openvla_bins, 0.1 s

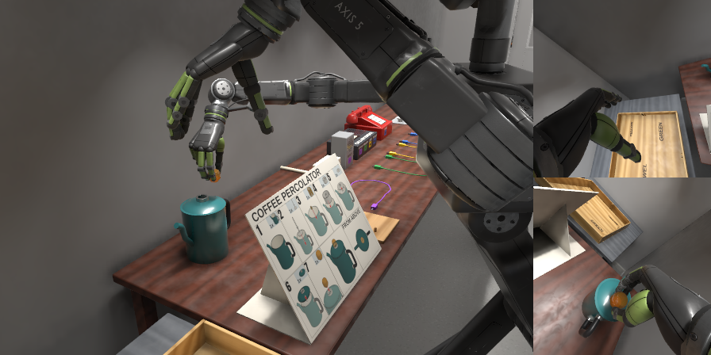R -142 -11 1156, 4 92 38, -37 37 -85, 27, tips 15 24 124, 24 65 126, 6 66 125, -10 42 56, -22 42 51. L -59 -70 587, 4 92 38, 100 -1 -7, 96, tips 15 12 123, 21 -106 124, 4 -106 125, -13 -107 122, -28 -104 102. Base. Camera 1441, -3 -92 -38

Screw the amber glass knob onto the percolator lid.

121 135 124 128 127 127 33 128 128 128 128 128 128 128 128 128 128 128 128 128 128 128 128 128 128 128 128 128 255 128 128 128 128 128 128 128 128 128 128 128 128 128 128 128 128 128 128
